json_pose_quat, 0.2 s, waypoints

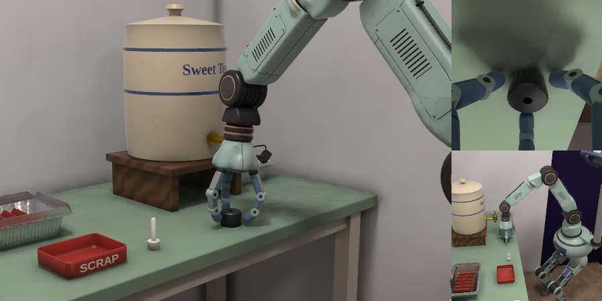R 435 -164 844, 5 11 -99, -59 81 6, 55, tips 0 -35 146, 31 18 146, -31 18 147. Base. Camera 20 963 1202, 35 -92 -19, -94 -35 0
{"arm": {"position": [0.435, -0.164, 0.844], "rotation": [0.043, -0.308, 0.949, 0.044], "gripper": 0.055, "thumb": [0.000, -0.035, 0.146], "index": [0.031, 0.018, 0.146], "middle": [-0.031, 0.018, 0.147]}, "base": [0.000, 0.000, 0.000]}

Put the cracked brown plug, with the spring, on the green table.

{"arm": {"position": [0.434, -0.165, 0.868], "gripper": 0.054, "index": [0.032, 0.018, 0.146], "middle": [-0.030, 0.018, 0.147]}}
